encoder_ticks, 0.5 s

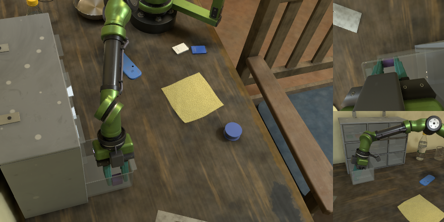R joints -5 68 32 45 -40 63 -38, 621 220 36, 24 24 -94, 71 -70 0, 32. Camera 1041 468 1061, -54 -18 -82, -45 89 10
1993,2820,2407,2564,1587,2768,1618,32

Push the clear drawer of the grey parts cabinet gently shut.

1999,2764,2407,2571,1591,2824,1597,32
